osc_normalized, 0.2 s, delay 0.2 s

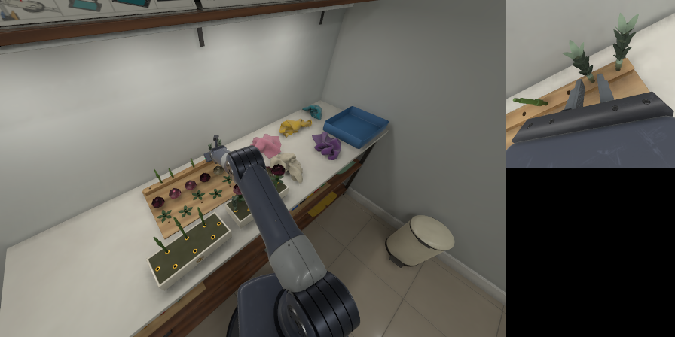R 815 283 69, 71 27 -65, 35 -94 0, 27. Base. Camera 22 145 774, 68 -8 -72, -11 -99 0

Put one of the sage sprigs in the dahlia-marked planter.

[0.028, 0.009, -0.011, 0.000, 0.000, 0.000, 0.51, 0.000, 0.000, 0.000]
